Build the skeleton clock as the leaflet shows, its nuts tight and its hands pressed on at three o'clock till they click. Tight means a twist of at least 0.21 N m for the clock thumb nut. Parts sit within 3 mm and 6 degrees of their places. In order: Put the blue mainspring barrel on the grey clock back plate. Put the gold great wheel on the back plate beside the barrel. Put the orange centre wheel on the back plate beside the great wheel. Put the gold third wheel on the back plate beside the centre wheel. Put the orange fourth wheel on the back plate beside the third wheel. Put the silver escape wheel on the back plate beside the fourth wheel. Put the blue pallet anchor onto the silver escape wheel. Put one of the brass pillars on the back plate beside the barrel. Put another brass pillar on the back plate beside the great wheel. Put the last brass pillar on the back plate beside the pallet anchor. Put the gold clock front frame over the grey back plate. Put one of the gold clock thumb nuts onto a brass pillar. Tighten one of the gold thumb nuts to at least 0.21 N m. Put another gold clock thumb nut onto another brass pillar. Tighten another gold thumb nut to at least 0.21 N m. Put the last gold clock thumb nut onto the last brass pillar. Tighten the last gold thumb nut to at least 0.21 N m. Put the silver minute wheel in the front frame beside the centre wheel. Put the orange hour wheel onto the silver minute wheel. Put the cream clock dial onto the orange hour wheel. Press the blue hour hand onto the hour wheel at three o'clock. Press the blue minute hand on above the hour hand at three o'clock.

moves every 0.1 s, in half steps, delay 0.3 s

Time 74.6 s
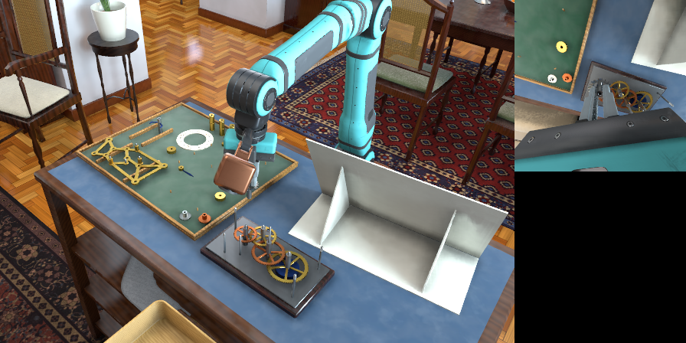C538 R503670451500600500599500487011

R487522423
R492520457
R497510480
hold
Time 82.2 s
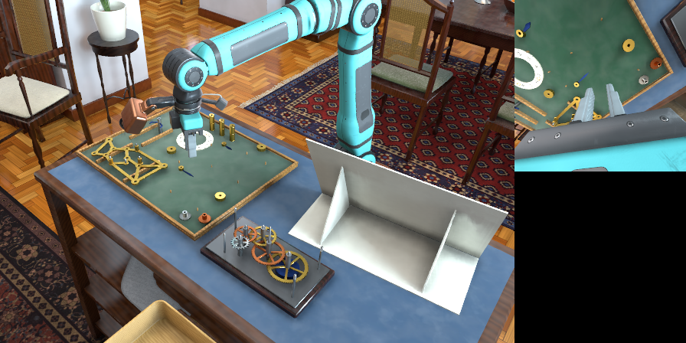C538 R463679496500600499531499405024

R446502608502550501500
R446502608502550501500
R447502606502550501500
R447504606502550501500
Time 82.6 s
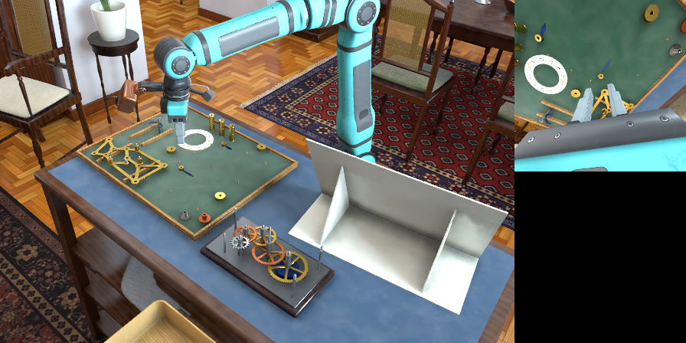C538 R455680513500600499504499400028

R446504608502550501500
R446506608502550501500
R446508608502550501500
R447514606502550501500
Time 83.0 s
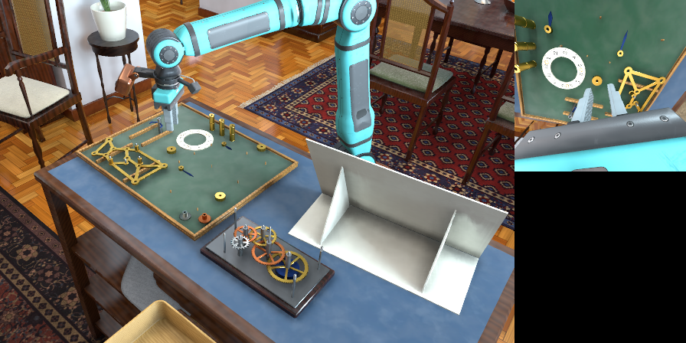C538 R446680530500600499476499403028

R451520601500548500500
R459528583500540500500
R469532561500528500500
R483524534502516501500
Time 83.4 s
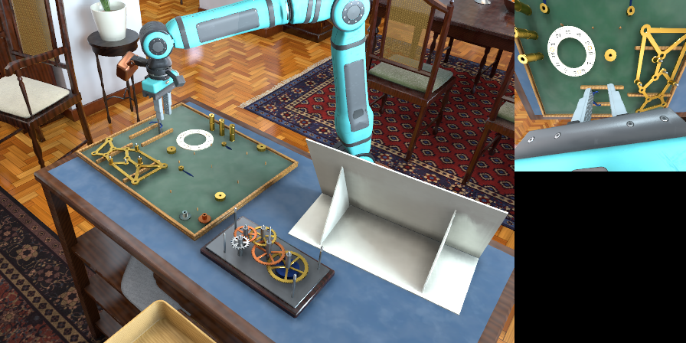C538 R437682547500600499451500413028

hold
hold
hold
hold
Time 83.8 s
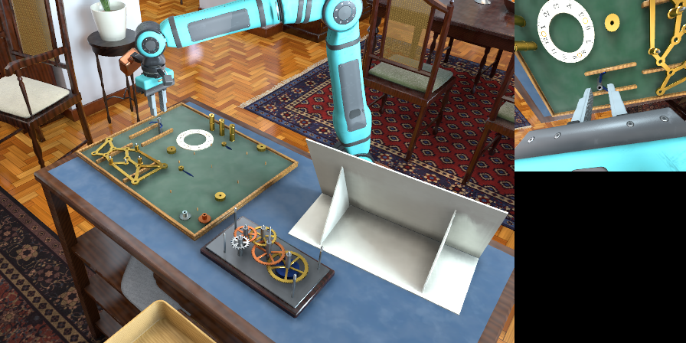C538 R431687558500600499436499423028

hold
hold
R504496501
R504496499
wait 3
R501512503499494502500
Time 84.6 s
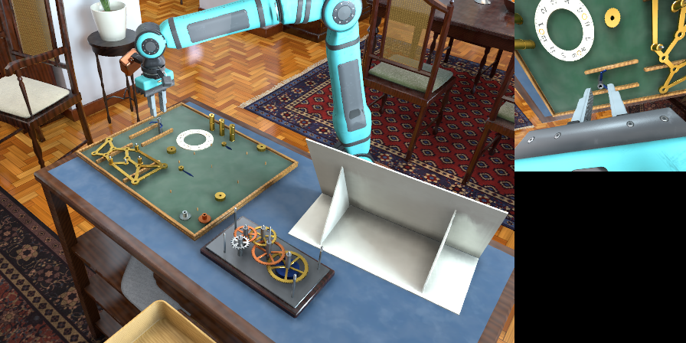C538 R431687558500600500435500424028

R501528503499490502500
R501540503500490500500
R500540500500492500500
R502528501
R502514501
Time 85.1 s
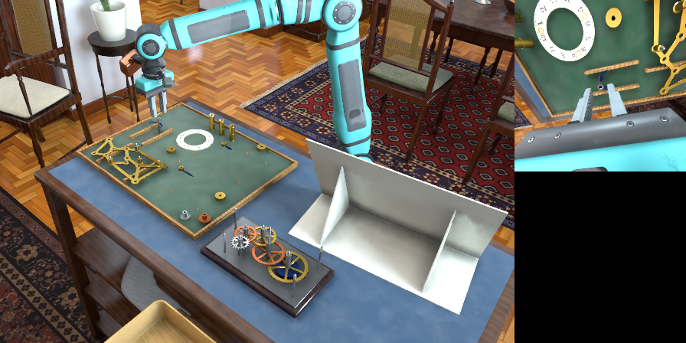C538 R431689558500600500436500423028

hold
R502498501500500500473
hold
hold
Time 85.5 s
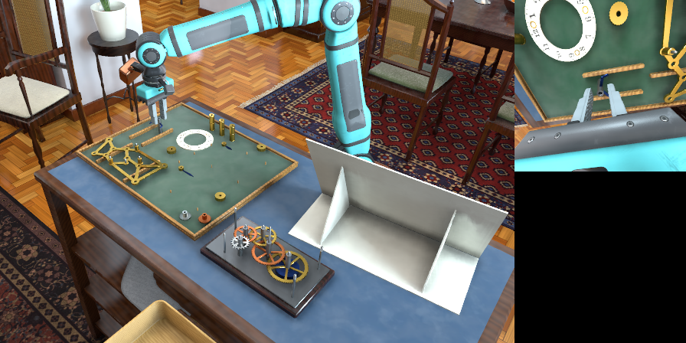C538 R431695558500600500439500421028

hold
R502494501
R502476501
R503454499
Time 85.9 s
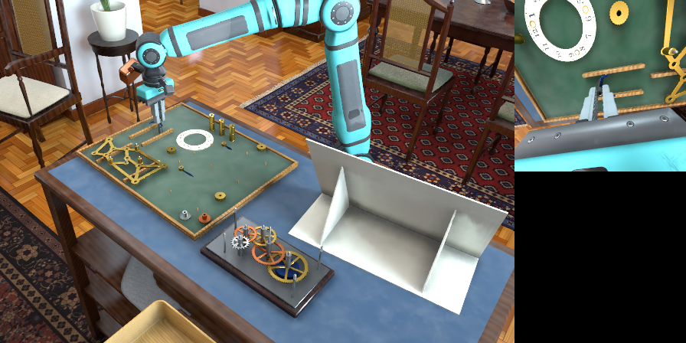C538 R431695558500600500439500421011

R508424490499496502500
R515406476499490502500
R530408447500476500500
R542422419500464500500
R551446395500454500500
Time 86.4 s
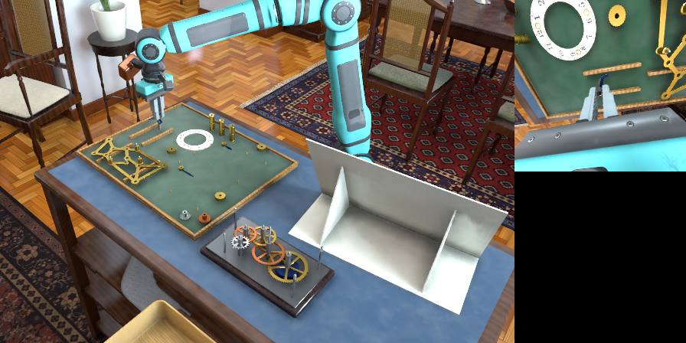C538 R431688558500600500440500420010

R556466384500450500500
R558478381500448500500
R560486379500448500500
R559488379498448499500
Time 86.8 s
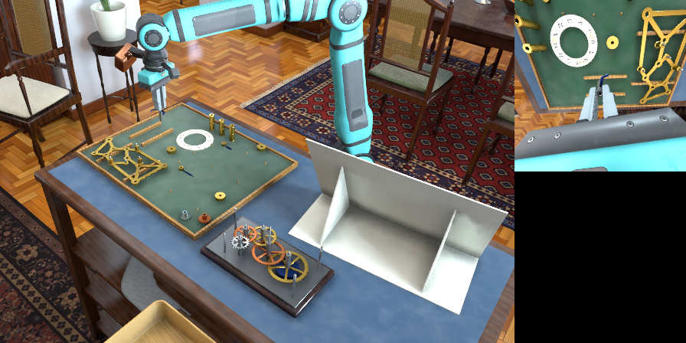C538 R437677546500600500456500410010

R559490379498448499500
R559490379498448499500
R559490379498448499500
R560488379498448499500
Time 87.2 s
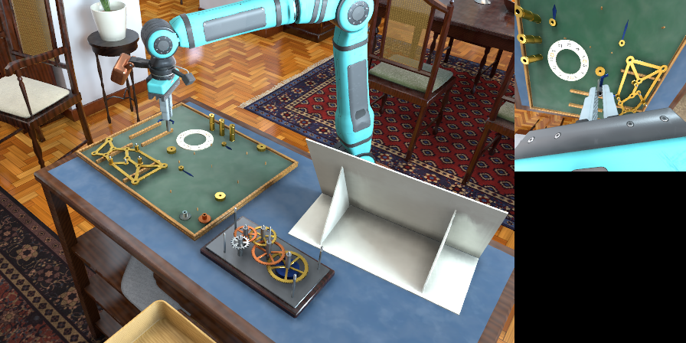C538 R445675529500600501479501402010

R560488379498448499500
R560490379498448499500
R559490377498448499500
R559490377498448499500
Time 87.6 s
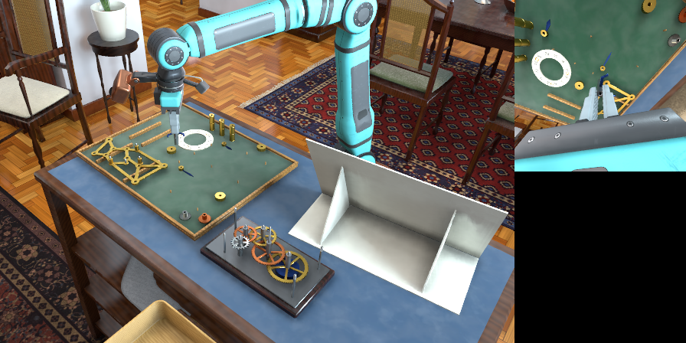C538 R454673508500600500511500401010

R559490377500448500500
R559492379500448500500
R559490379497448501500
R559490379498448499500
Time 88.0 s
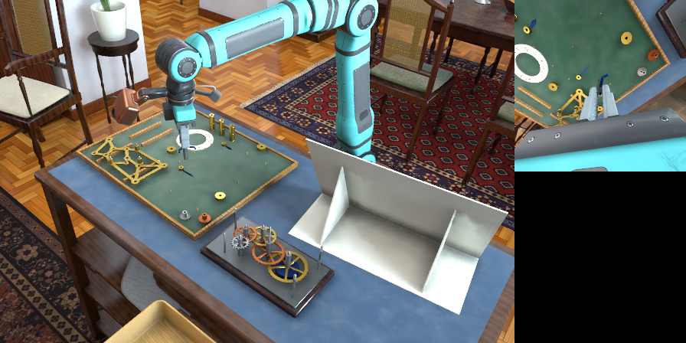C538 R462672491500600500535500406010

R559490379498448499500
R559490377498448499500
R559490379498448499500
R560492379498448499500
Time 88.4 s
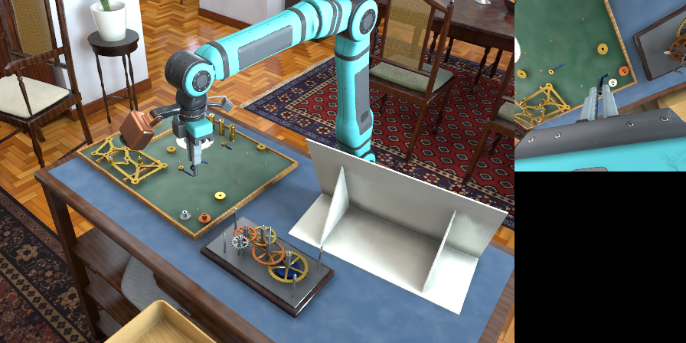C538 R471671473499600500560501420010

R559494379500448500500
R559500379500448500500
R557506382500450500500
R548518402498458499500
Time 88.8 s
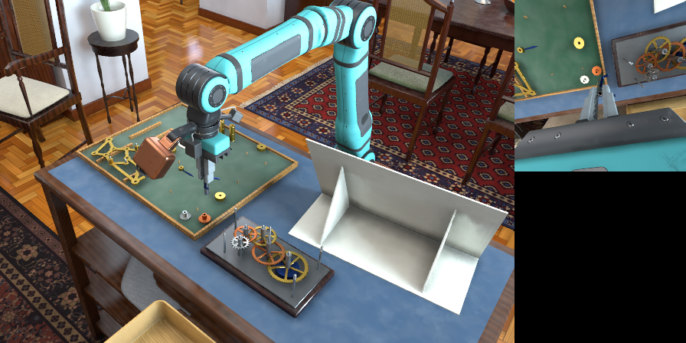C538 R479670453499600500580501440010

R536526428498468499500
R521522459498480499500
hold
hold
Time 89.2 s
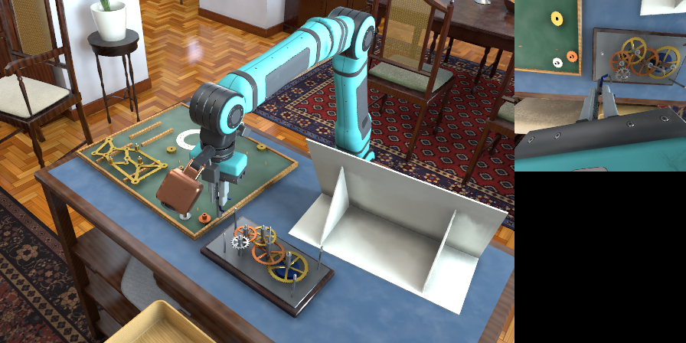C538 R488671435499600501593501464010

hold
R500498500
hold
hold
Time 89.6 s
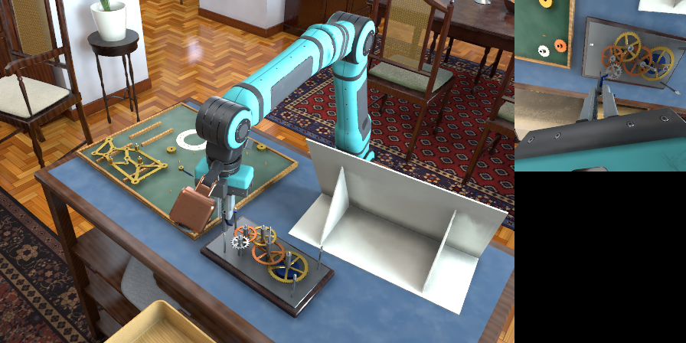C538 R491674429500600500596500472010

hold
R499498502
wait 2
R499498502
R499502502500504500500
R499506504
R499510502
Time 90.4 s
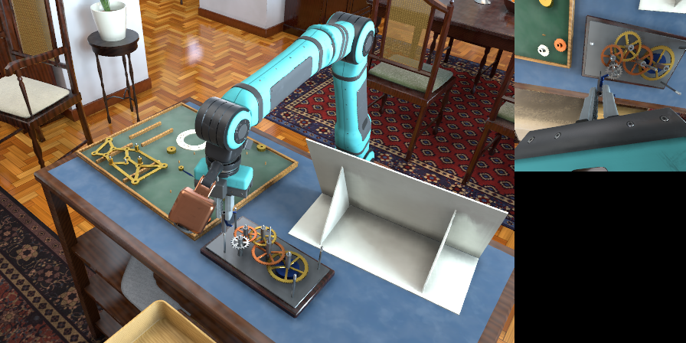C538 R490674429500600500596500472010

R499512502
R499512502
R501512503
R501512503
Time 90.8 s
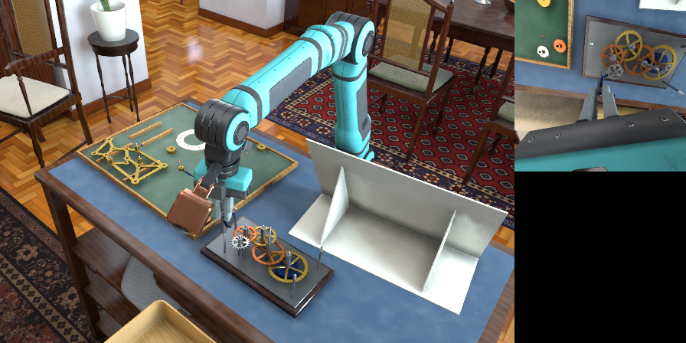C538 R490675429500600500596500471010

R499514502500500500500
R499514502
R499514502
R499514502
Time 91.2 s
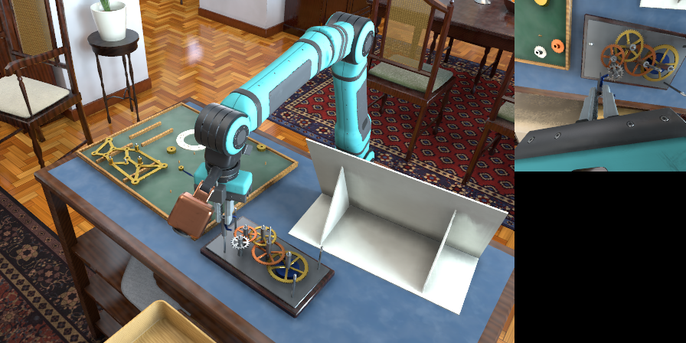C538 R490678429500600500596500471010

R499514502
R499514502
R499514502
R499514502
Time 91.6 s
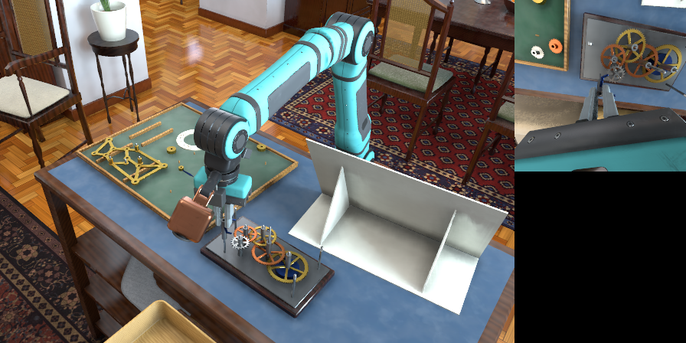C538 R490680429501600500596499471010

R499514502
R499514502
R499514502
R499514502
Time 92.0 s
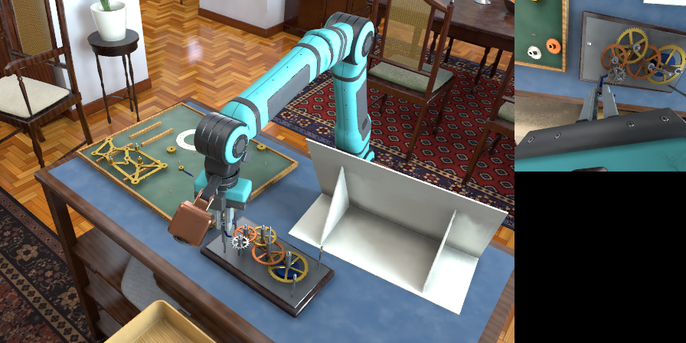C538 R490683429501600500596499471010

R499514502
R499514502
R499514502
R499514502
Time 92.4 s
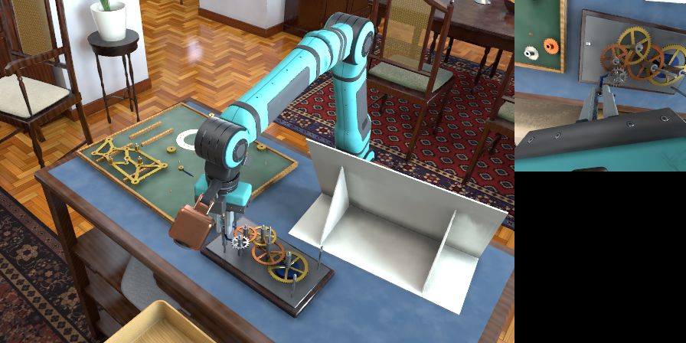C538 R490685429501600500596499471010

R499514504
R499514504
R499514504
R499514502
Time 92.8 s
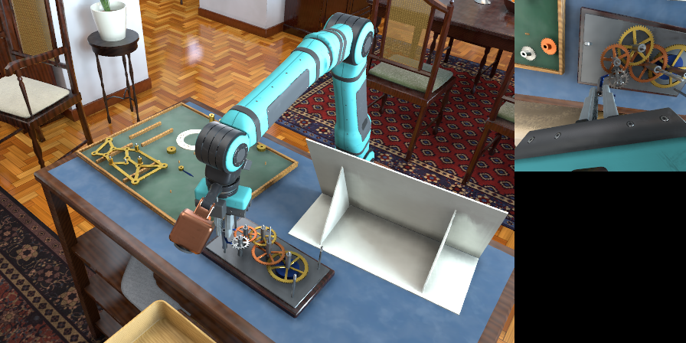C538 R490688429500600500596499471010

R499514502
R499512502
R499508502
R499504502
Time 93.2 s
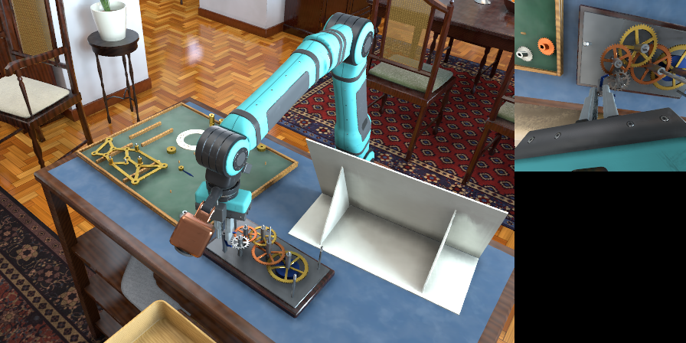C538 R490690429500600499596499471010

R499502504
hold
hold
R501498503
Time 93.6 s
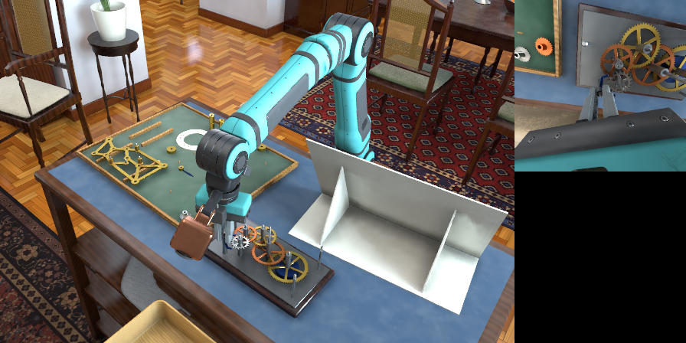C538 R490692429500600499596500471010

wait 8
R501498503500500500514
R501498503500500500509
hold
hold
R500486500
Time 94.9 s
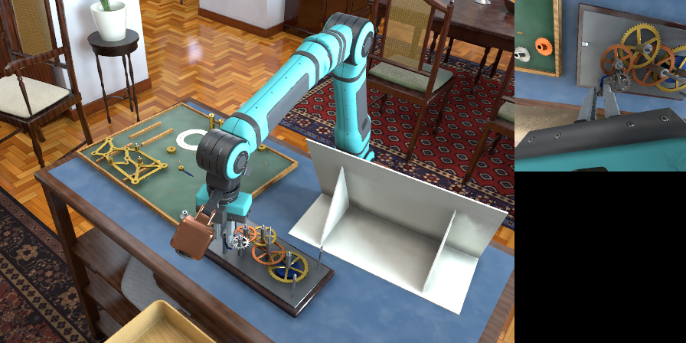C538 R490692429500600500596500471024

R499470502
R498448510502500501500
R499430525
R500428553502500501504
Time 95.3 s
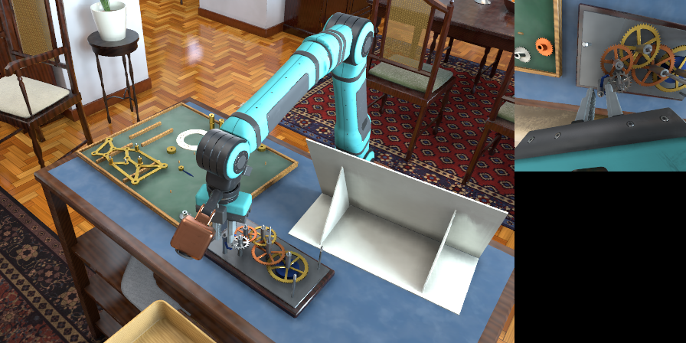C538 R490691429500600500596500471019

R500440587500500500500
R500458617
R499478638
R498490646
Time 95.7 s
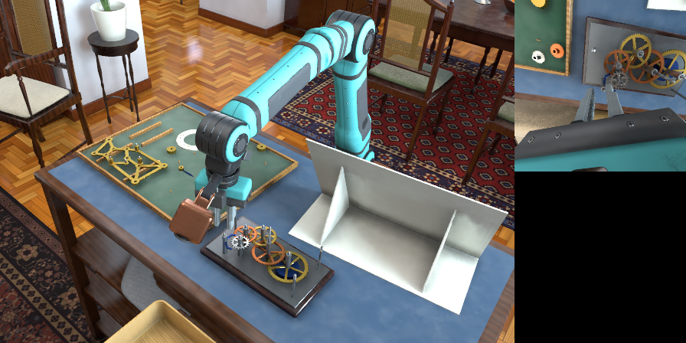C538 R490682434500600500596500471024

R500498649
R502500649
R501502651500500500504
R501502651500500500503
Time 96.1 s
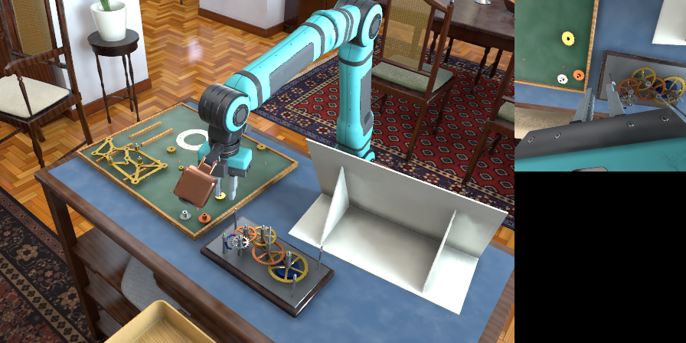C538 R490678454500600500596500471023

R501502651
R501502651
R502502649
R502502649
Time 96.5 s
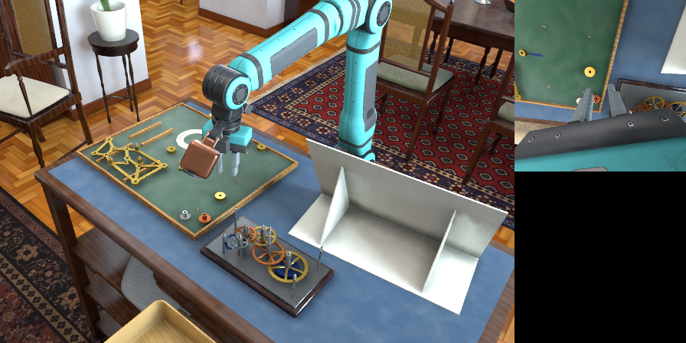C538 R490679477500600499596500471026

R500502649502500501505
R499502651502500501504
R499502651
R502502649
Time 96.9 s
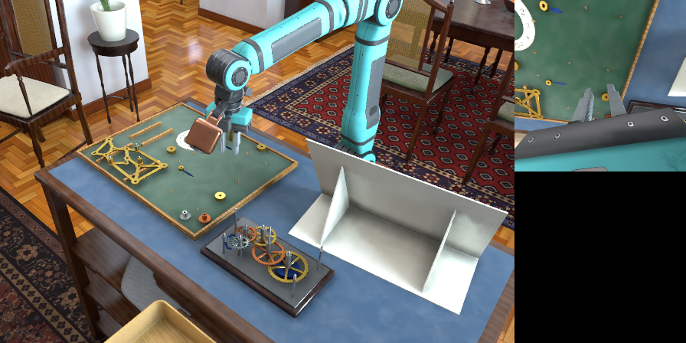C538 R490680500500600499596499471026

R502504647
R501508645
R500514640502500501505
R500524623
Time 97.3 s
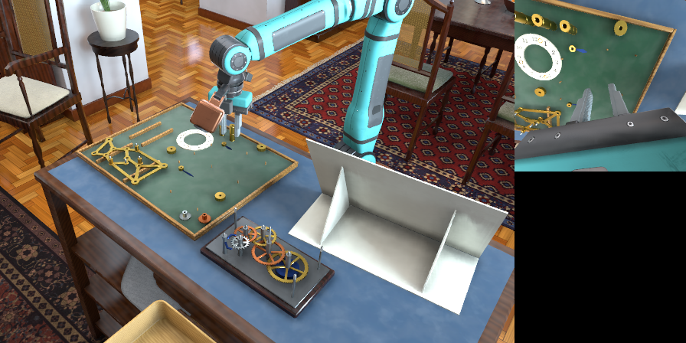C538 R490681527501600499596499471030

R502530596502500501497
R500530564
hold
hold
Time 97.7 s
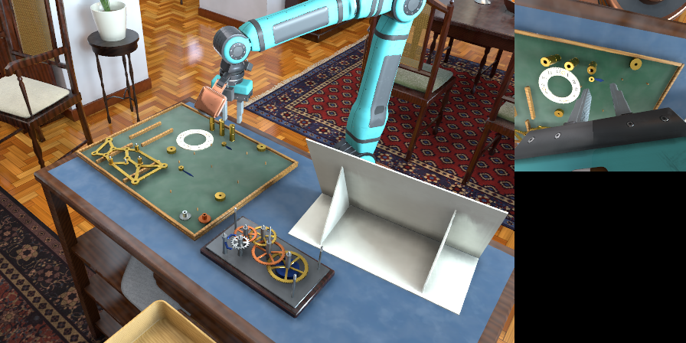C538 R489683545500600499596499471033

hold
hold
hold
hold
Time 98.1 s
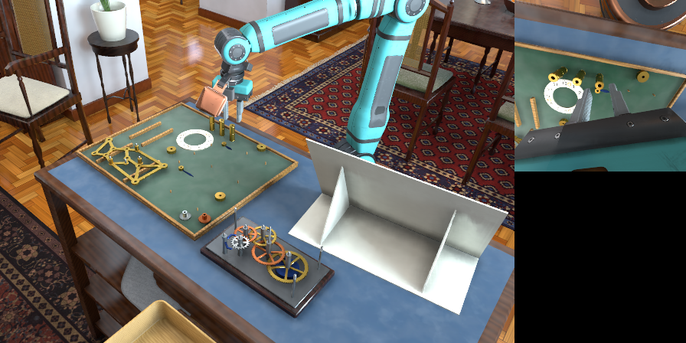C538 R489687551500600500596500471033

R500516500
R500534500499500502500
R500546500
R500544500
R502530501
hold
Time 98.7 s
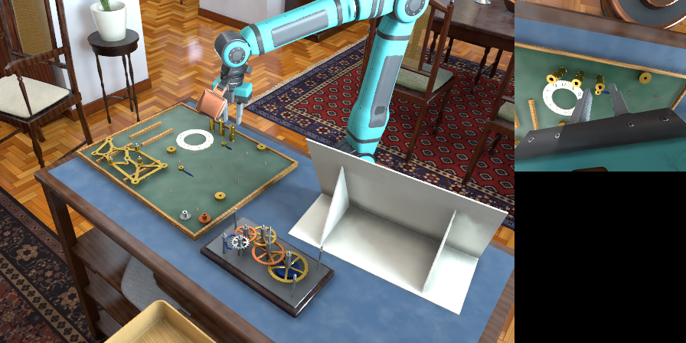C538 R489690550500600500596500471033

hold
R501498503500500500468
hold
hold
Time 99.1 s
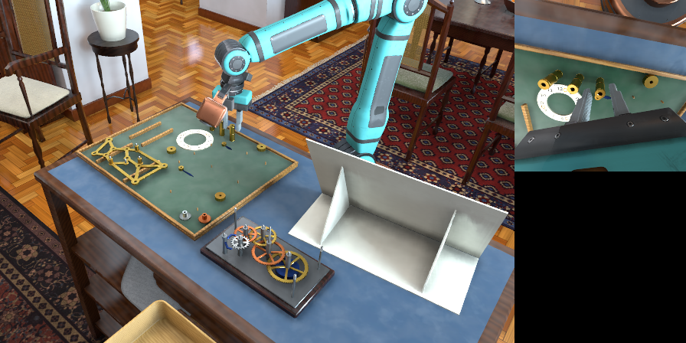C538 R489695550500600500596500471033

hold
R502494501
R502478501
R503456499
R503428491
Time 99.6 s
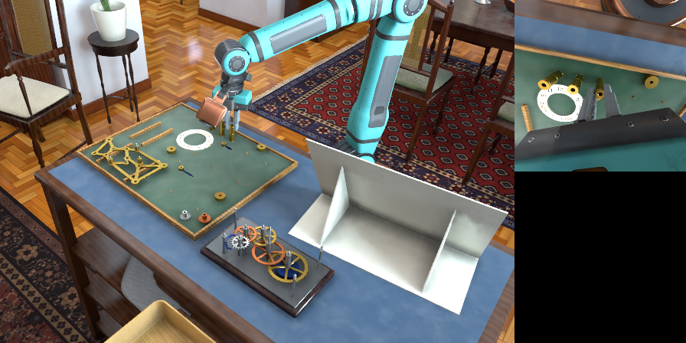C538 R489695551500600500596500471015

R506408477
R511406446
R516418414
R520440386
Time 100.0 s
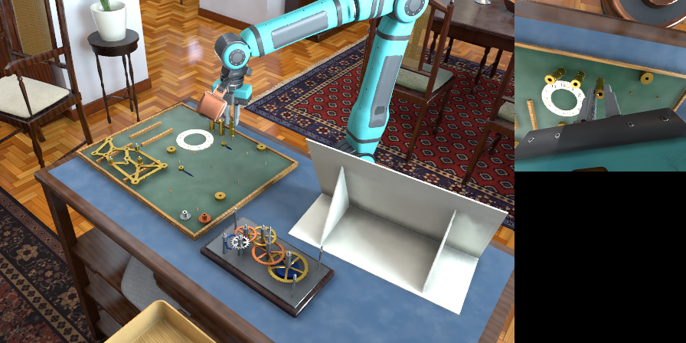C538 R489688550500600500596500471015

R522458368
R523470359
R524478356
R524482356
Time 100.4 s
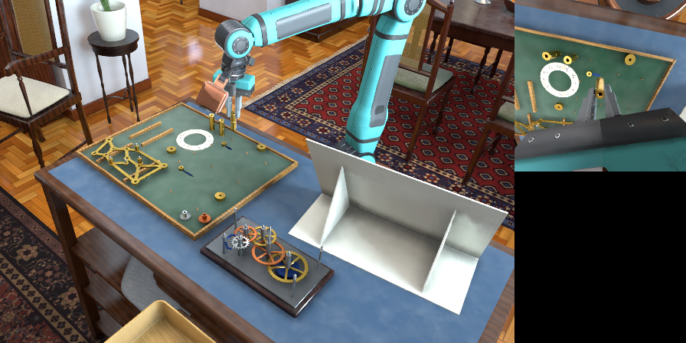C538 R491676537500600501596501471015

R525482354
R525482354
R525482354
R527482354
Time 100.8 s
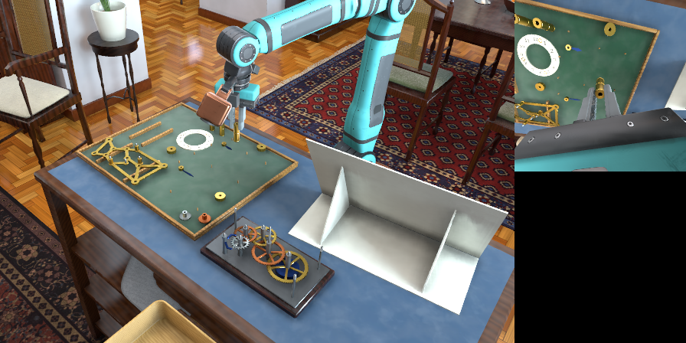C538 R494673515500600501596501471015

R529484355
R531484354
R533484355
R535482355
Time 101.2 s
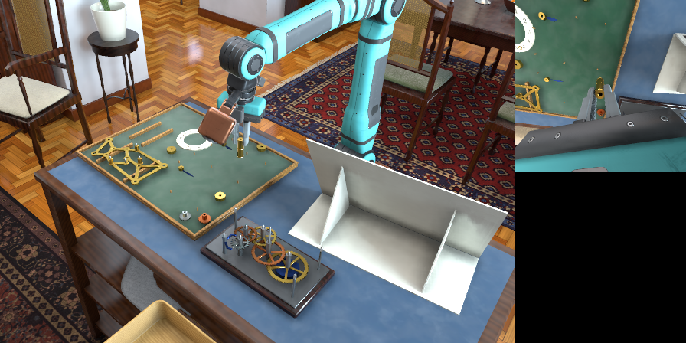C538 R498670492499600501596501471015

R537482356
R541482357
R543484358
R546482359
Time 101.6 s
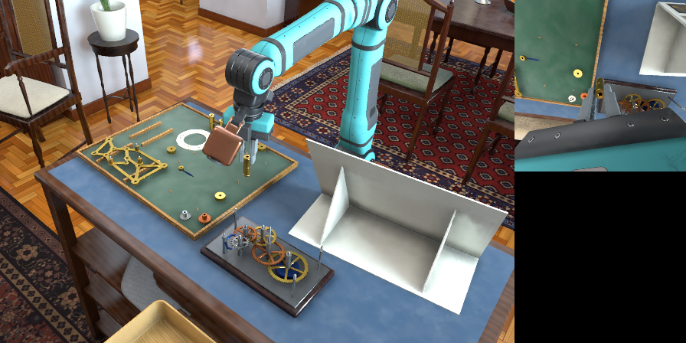C538 R503668470499600500596501471015

R548482360
R551482363
R553484364
R555484365
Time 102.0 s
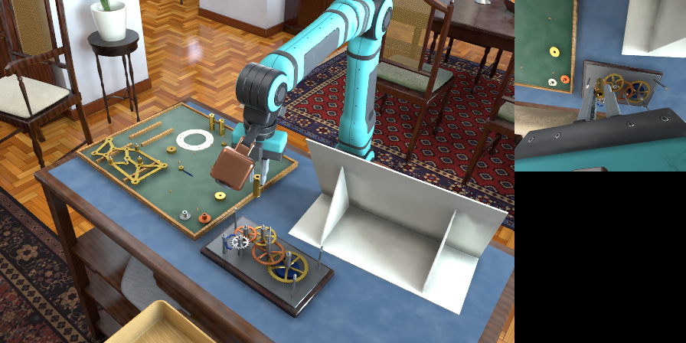C538 R509665447499600500596501471015

R557486365
R556492369
R554502373
R549522386
